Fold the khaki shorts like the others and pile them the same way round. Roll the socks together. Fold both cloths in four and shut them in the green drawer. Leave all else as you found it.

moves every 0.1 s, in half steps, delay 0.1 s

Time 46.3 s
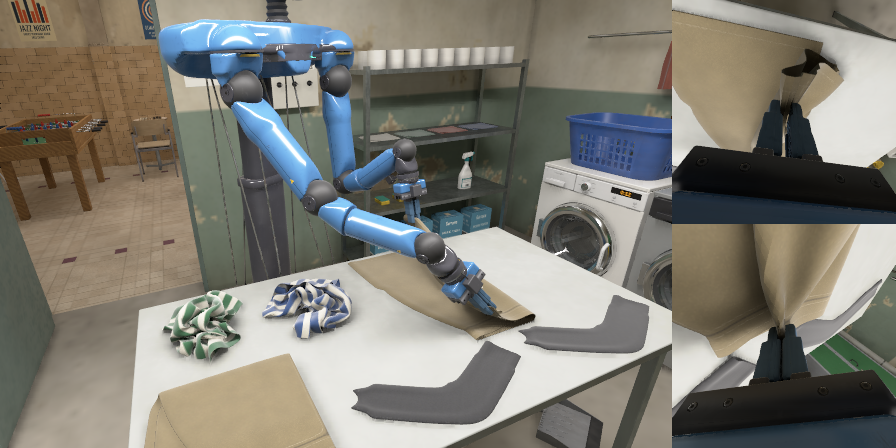C522 R590646455568573495563444554006e485584499 L557625549516597482591493542011e502607612

R497506495503498496500 L445516476505498493500
R497504495 L445520476505498493500
R497506495502498498500 L449520479505498493500
R497506495 L453522479505498495500
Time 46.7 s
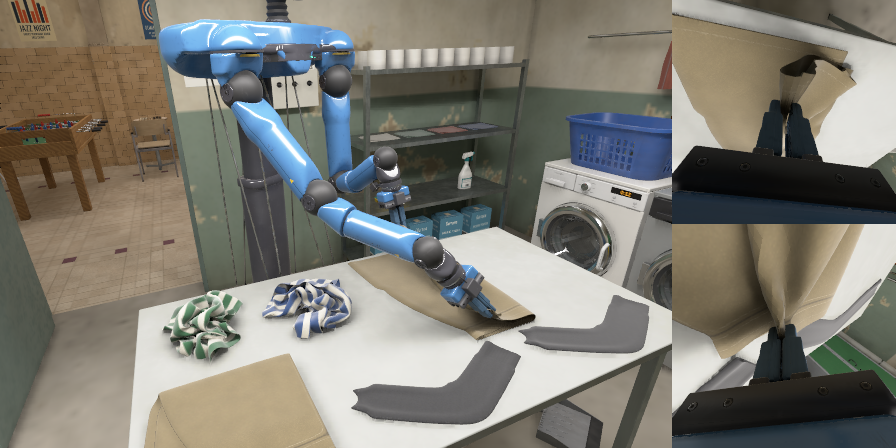C522 R590647454569572497562443554006e484584498 L545629544522597487589485543011e498608615

R497506495500500498500 L455528480507498495500
R494510497500500498500 L456534482509498494500
R494510497502498498500 L457540480509500494500
R497510495503498496500 L457544480509500494500
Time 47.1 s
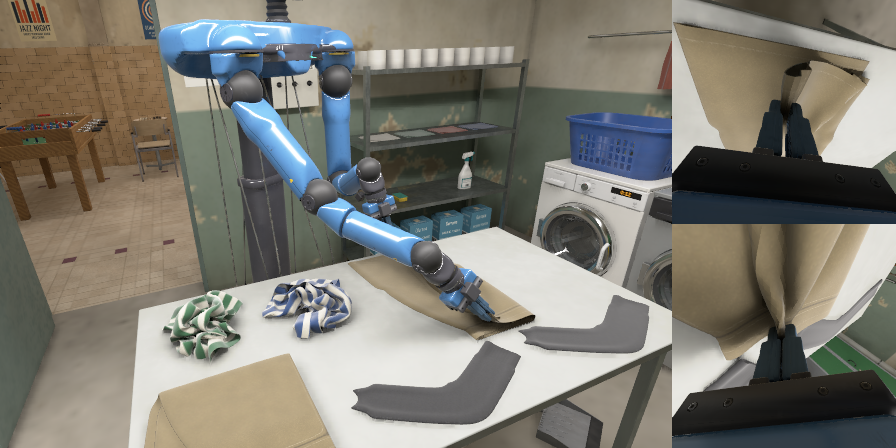C522 R589649453570571498561442554006e484583497 L535635540528596493587478543011e497608615

R497510495 L457546480509498495500
R497510495502500498500 L461546481509498495500
R497508495 L464544483509500494500
R497508495500500498500 L468540486509500494500
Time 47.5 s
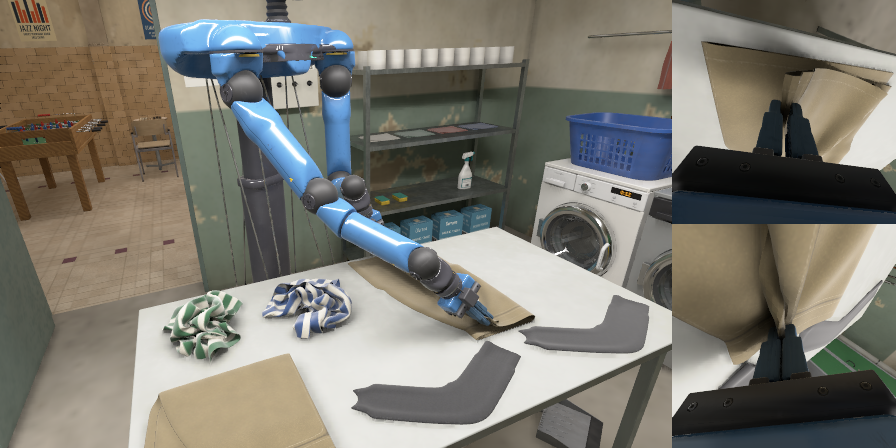C522 R588651452571570500559439553006e485581495 L526646535532595500586470542011e497608612

R497508495500498498500 L473530489509498494500
R498504498502498498500 L479522494507498495500
L488512498504500499500
hold
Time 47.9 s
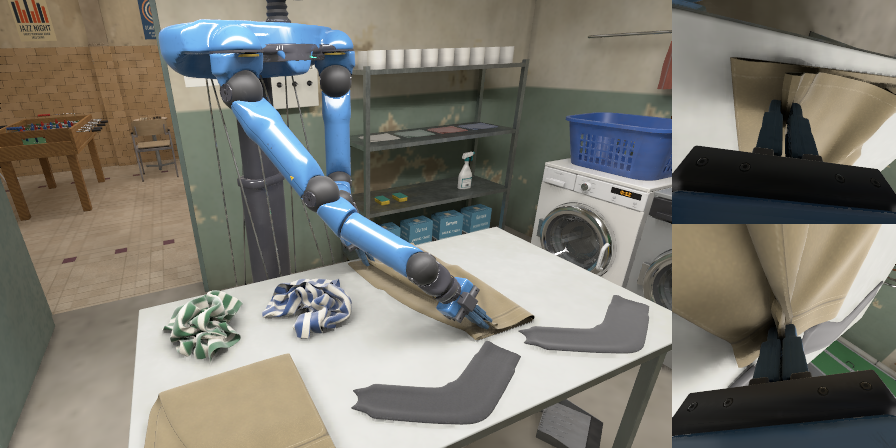C522 R588653452572569502558438553006e486580493 L520653532538592507583463541011e496607608

R500500500
hold
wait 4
R502498500498500500505 L500498502500500500510
R502496500498500500516 L500496502500500500513
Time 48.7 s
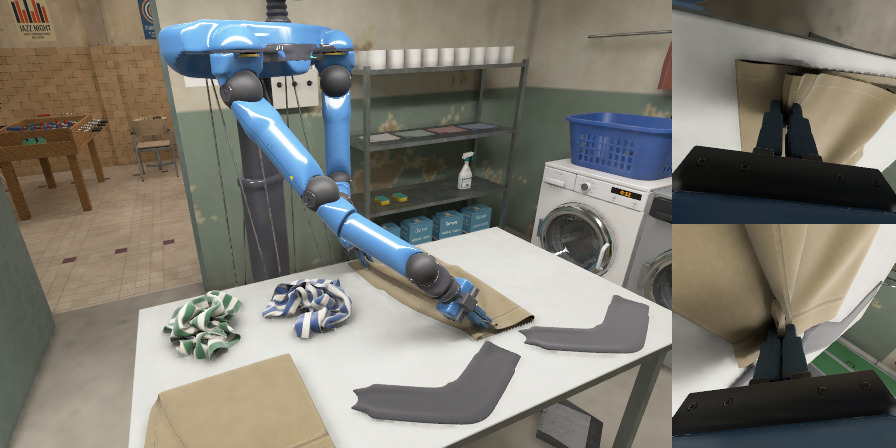C522 R587653452572569502558438553006e486580493 L519654532537592507583463541011e496607607

R500496498 L500496502
R500496498 L500496502502500500514
L498496500
R498502502
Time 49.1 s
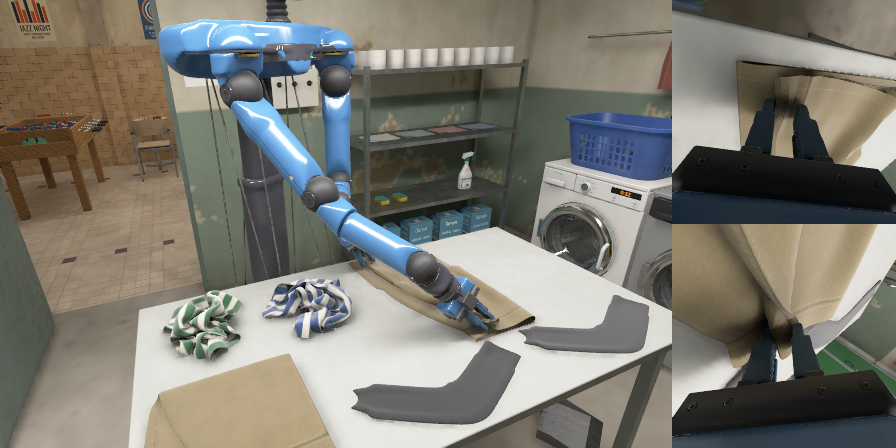C522 R588652451573569502558438554022e486580494 L519653532538592508583462541025e496607607

R496502499 L496500497
R492500499 L494500497500500502500
R485498495 L487494496497502508500
R479494490500500500503 L481488493494502511500
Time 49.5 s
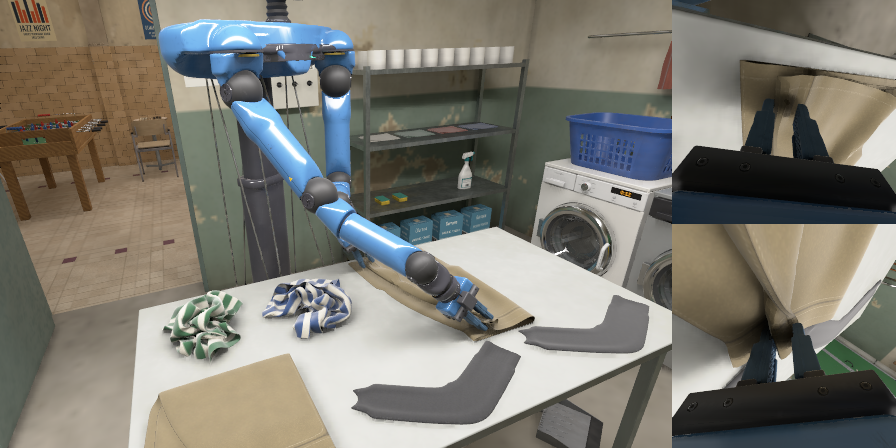C522 R587652451572569502558438553022e485581494 L519653532537592508584463541025e496607607

R474488487500500500503 L481482491494500513500
R470482488 L483478491493500515500
R468474496496504509500 L489472496491502517500
R466466506493508519500 L496466499489504518500
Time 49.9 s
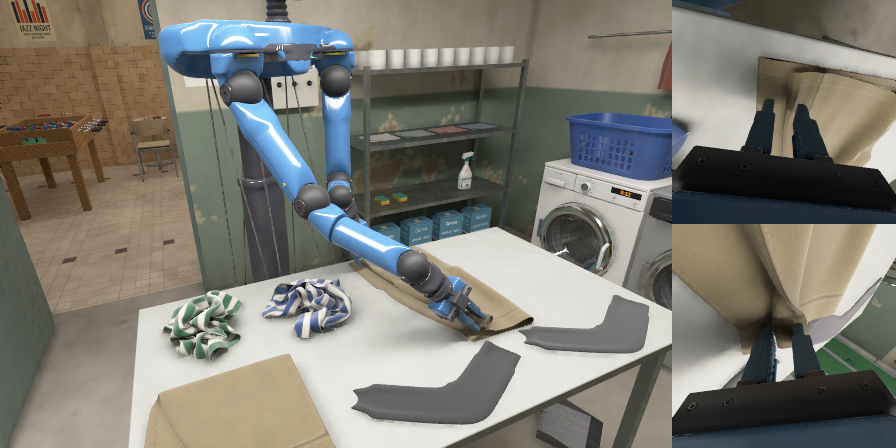C522 R581650449572569502558438553022e479586496 L515649530528596503587474541025e496607607

R464456518490510521500 L500460500487502518500
R463452524490510521500 L504458501487502518500
R466456522490510523500 L502464500487502518500
R473466517490508521500 L500472500489502516500
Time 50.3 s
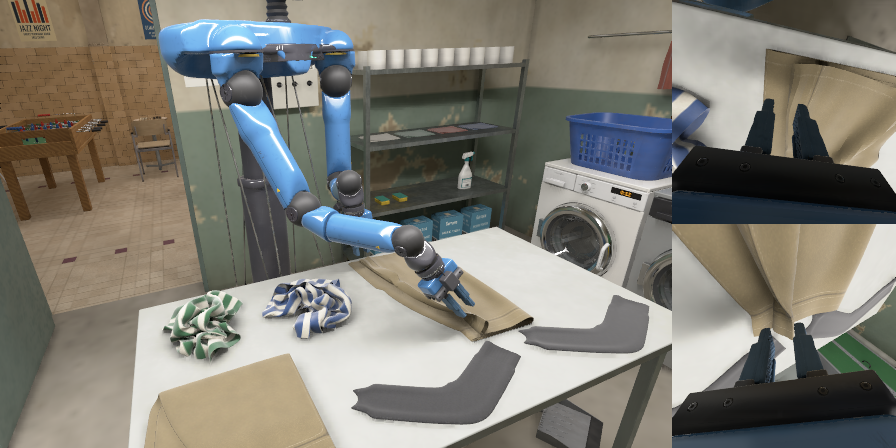C522 R573641452561579492570451553025e472594503 L514641530514599493591490541025e497607609

R486482508496506513500 L500484500492502511500
hold
R500500500500500500500
hold
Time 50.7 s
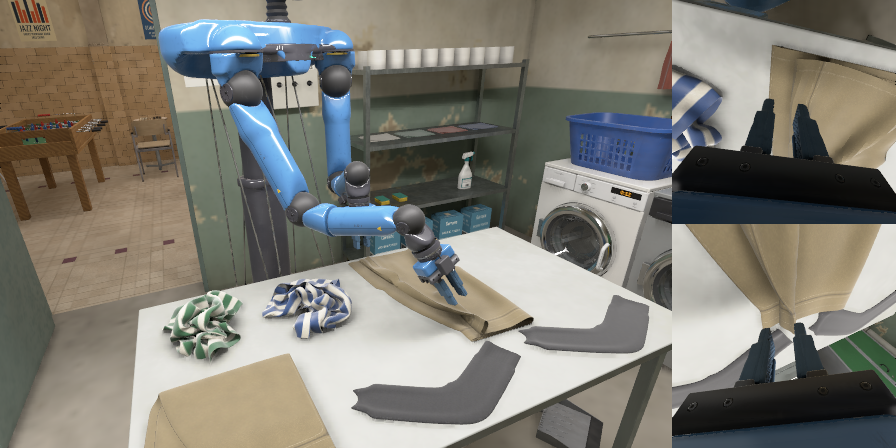C522 R569636454552584486577461551025e472595506 L514637530505599487592500540025e498607611

R500498500
hold
L500500500
R496504509501502506505 L504506501502500500504
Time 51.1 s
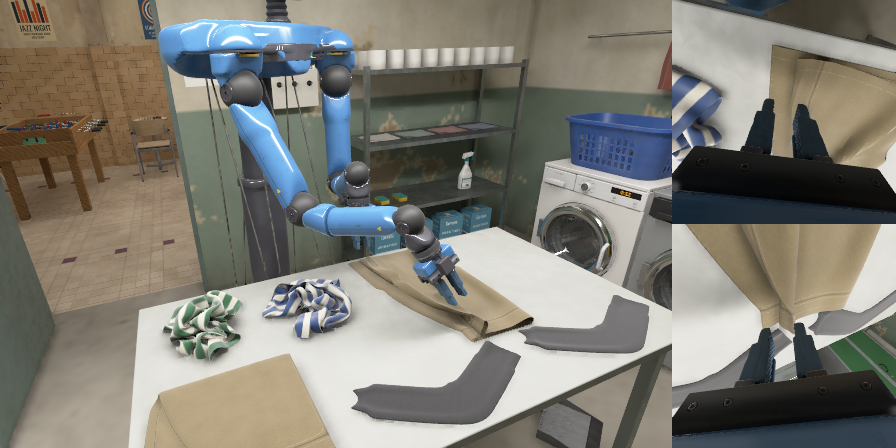C522 R569636454553584486576461551025e472595506 L514637530506599487591500540025e498607611

R487510526501504516500 L513514504504500501500
R480514541500506522511 L521522508506500503507
R477518551500506524500 L527528509506500503500
R476520555502506525506 L531528510504500501510
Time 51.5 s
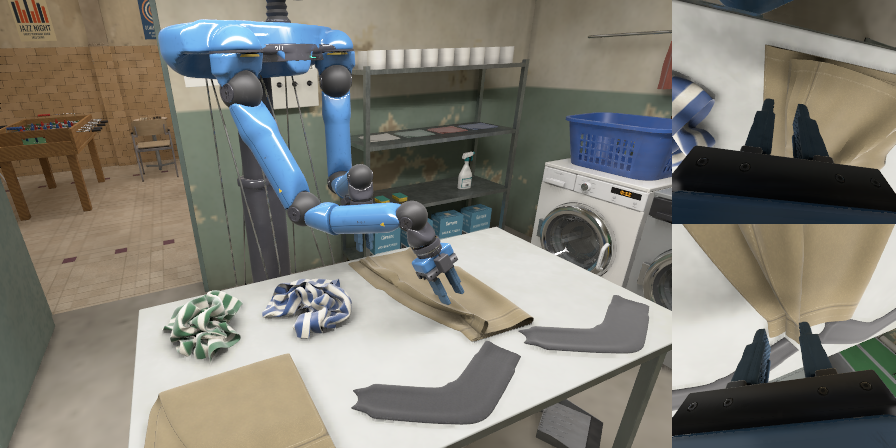C522 R567638459543589485581469549036e473595508 L517640531504599490591500540025e498607611

R474518556502508525500 L529530509504500501500
R477516551502508525506 L525528509506500503503
R481514539502506525500 L521520506506500503500
R488508524501504518500 L513512504504500501500
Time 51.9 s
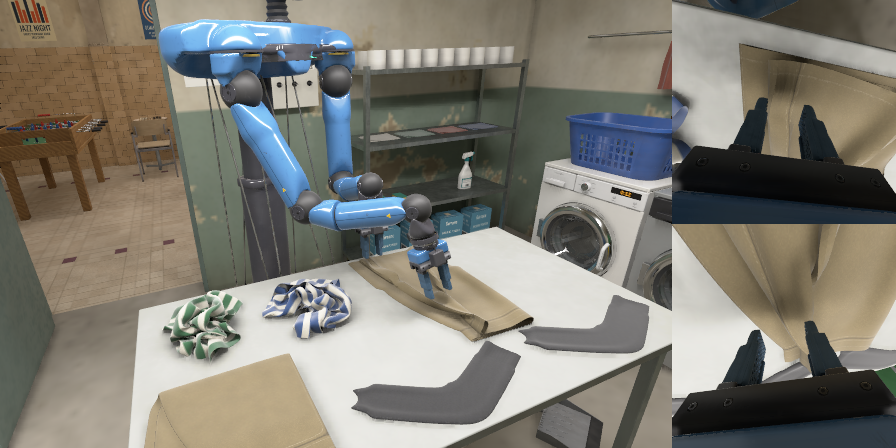C522 R561642471525596484589484544048e474596513 L523647533502600493592500540038e499607610

R494504511
L500500500
hold
hold
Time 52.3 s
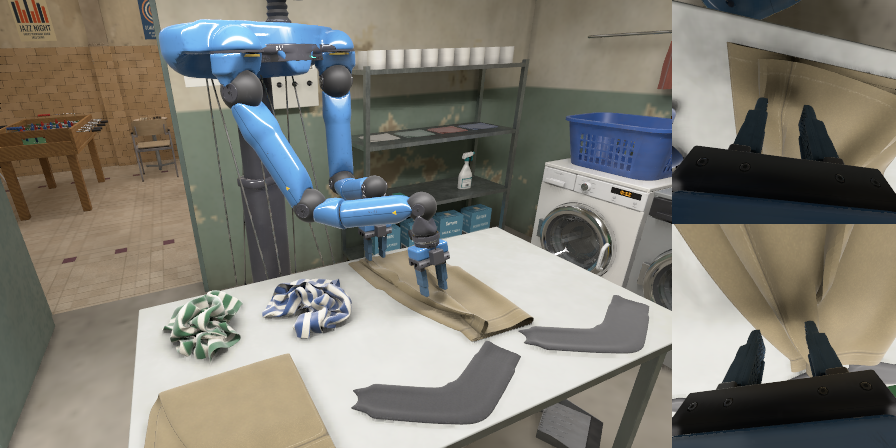C522 R560644474517597484590492542048e476595514 L525648533502600495592500540038e499607610

L500500500
R500500500502500500500
R500508500503500505500 L500506500502500500500
R500518500503500507500 L498512500
